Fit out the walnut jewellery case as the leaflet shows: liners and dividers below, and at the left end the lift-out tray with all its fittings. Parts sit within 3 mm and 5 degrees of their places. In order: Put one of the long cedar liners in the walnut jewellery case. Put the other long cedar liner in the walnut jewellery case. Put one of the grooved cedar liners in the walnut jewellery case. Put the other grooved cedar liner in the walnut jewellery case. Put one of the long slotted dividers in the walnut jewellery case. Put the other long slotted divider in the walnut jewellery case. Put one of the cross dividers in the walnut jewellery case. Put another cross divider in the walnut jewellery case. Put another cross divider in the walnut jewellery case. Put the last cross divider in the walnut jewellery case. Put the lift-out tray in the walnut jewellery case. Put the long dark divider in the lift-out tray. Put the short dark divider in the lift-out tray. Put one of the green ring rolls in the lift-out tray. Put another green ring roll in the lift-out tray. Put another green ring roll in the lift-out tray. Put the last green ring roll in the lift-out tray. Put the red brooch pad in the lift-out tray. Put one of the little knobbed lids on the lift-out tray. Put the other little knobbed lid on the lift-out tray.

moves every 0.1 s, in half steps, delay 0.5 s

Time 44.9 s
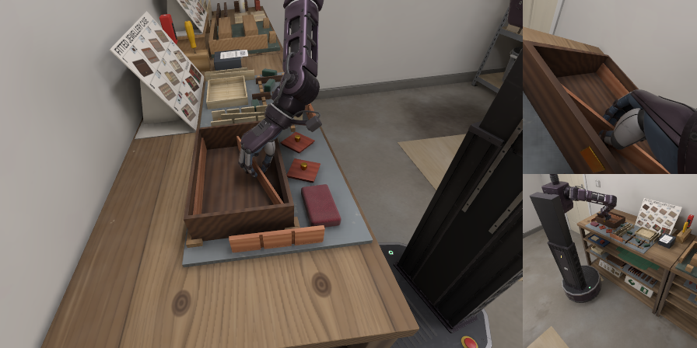C542 R491600366492599493408490461012t512527604i520551605m505552605r491534553l482533548e528516430

hold
R500498497501494499500t500505500i500496500m500495500
R496500493509472492500
R490498490515446484500m500495500e468450475
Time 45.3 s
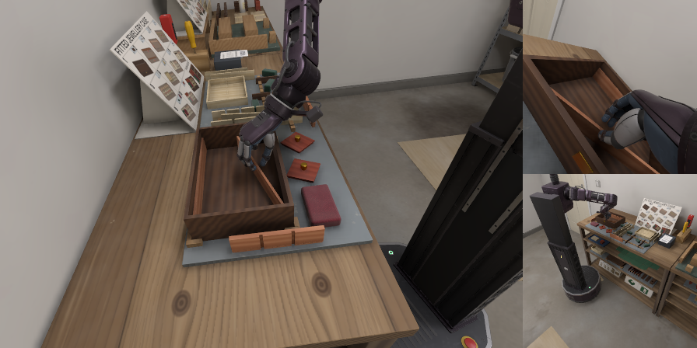C542 R491595366492599493408490461012t513527604i520552605m505552605r491534555l482532550e529513431

R486496485519428479500t500504500i500496500m500495500e450428449
R484494485521424478500t500504500i500496500m500495500e439412420
R486492488515442484500t500504500i500496500e449422419
R488490492509464492500i500497500m500499500e467448438
R496494498506478495500t500505499i499498500m500497499r500500499l500501499e484476465
R499496499506482495500t501509497i499496499m499495498r500500498l501500498
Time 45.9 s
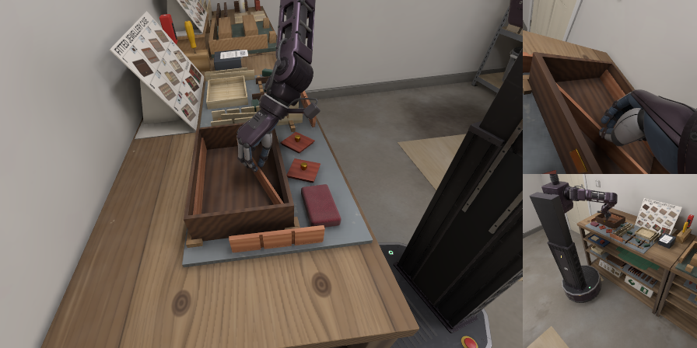C542 R491595366498600497416497446004t513531604i520548605m505547605r491534556l482532550e526509430

R499498496506482495500t501512495i498494498m499493497r500500497l501500498e495498486
R499500493506480495500t500504498i500498499m500497499l501500498e501514501
R500498492506480495500t500503499m500498499r500500498l500500498
R500498494506480495500r500500498l500500498
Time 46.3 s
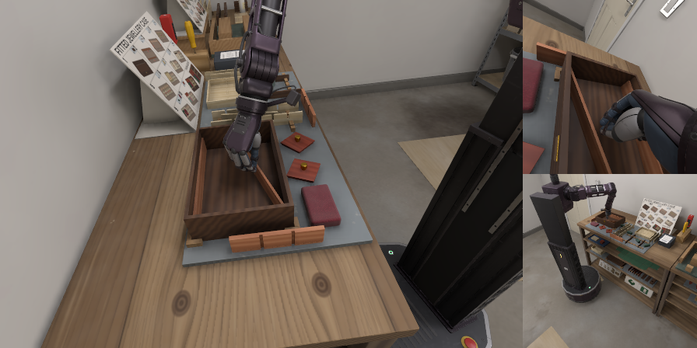C542 R488594364508599508444512418000t513535605i520544605m506543605r491534556l482532550e517496416

R499502496506476495500r500501498l500501499
R496520493509466489500l500501499e507562499
R495538491510462488500
R499552493506472492500
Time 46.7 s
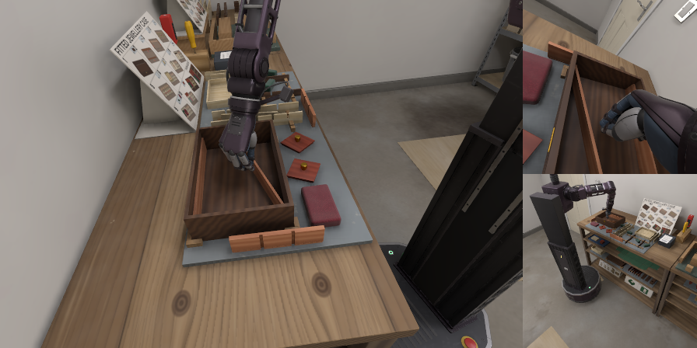C542 R487594364510599513455516412000t513537604i520543605m505542605r492534553l483533548e516495413

R502552496
R506536500
R511516500
R523504501
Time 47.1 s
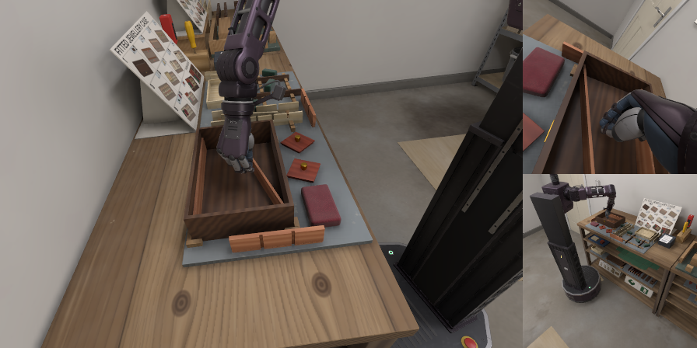C542 R486595363512597520471522407000t513536604i520543605m505542605r492534551l482533546e517503414

R535500503
R542498502
R545498502
R545498502t500507498i499497499m500496498e506490521
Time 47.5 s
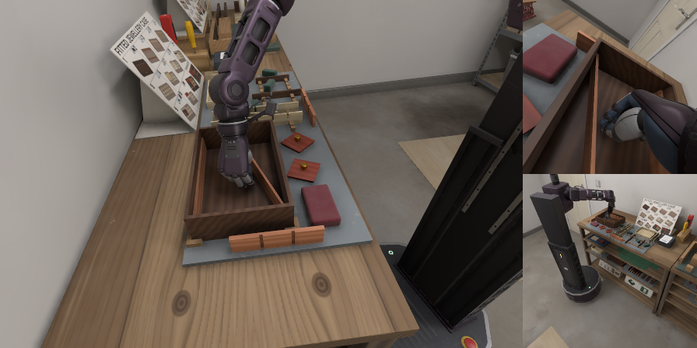C542 R486604362513596524484526405000t513536604i520543605m505542605r492534551l482534546e517513410

R540498501t501511496i498495498m500494497r500501499l500500499e509498522
R528498501t501512495m499494497r500501498l500501498e509504519
R517500501e507504513
Rt501511496r500501498l500501498e504502507
